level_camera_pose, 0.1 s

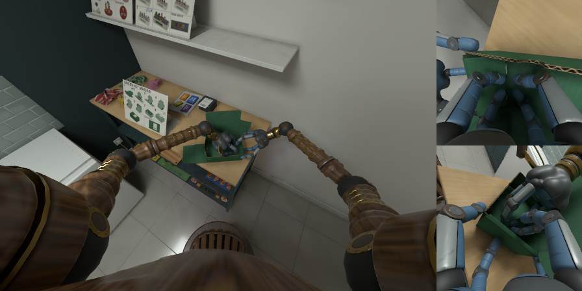R 152 786 539, -84 55 -6, -7 0 100, 159, tips 0 -79 181, 47 0 179, 0 100 180, -42 1 179. L 94 828 544, 59 81 4, -52 41 -75, 30, tips 0 25 178, 25 0 179, 0 -25 178, -26 0 179. Base. Head 5 55. Camera 858, 0 82 57, 100 0 0
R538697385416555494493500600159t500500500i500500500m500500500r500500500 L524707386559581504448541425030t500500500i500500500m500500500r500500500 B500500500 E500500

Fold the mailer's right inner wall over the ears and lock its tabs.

R538697385416555493492501600145t500497495m501493502 L526707386559581504448541425043t500512505i501500500m501500501r497501501
